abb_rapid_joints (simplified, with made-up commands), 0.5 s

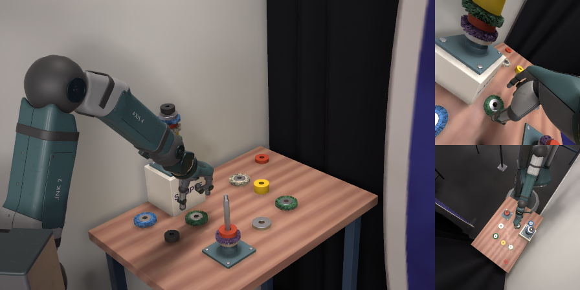R joints 25 16 122 3 17, 542 -193 68, 11 14 -98, 79 -62 0, 46, tips 15 5 125, 15 89 125, 6 43 74. Torso joints 531. Base. Camera -677 -455 847, 88 14 -46, 13 -99 -6
MoveAbsJ [24.5,16.3,121.9,3.5,17.2], v10, fine, tool0;
g_MoveTo 45.9;
Set_thumb [15.1,5.1,124.7];
Set_index [15.4,88.6,125.4];
Set_middle [6.4,43.5,74.0];
Set_torso [530.9];
Set_base [0.0,0.0,0.0];

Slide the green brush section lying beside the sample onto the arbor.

MoveAbsJ [24.1,18.7,122.5,0.3,16.4], v40, fine, tool0;
g_MoveTo 46.1;
Set_thumb [15.1,4.8,124.6];
Set_index [15.4,88.9,125.3];
Set_middle [6.4,43.6,73.7];
Set_base [-0.1,0.0,0.0];
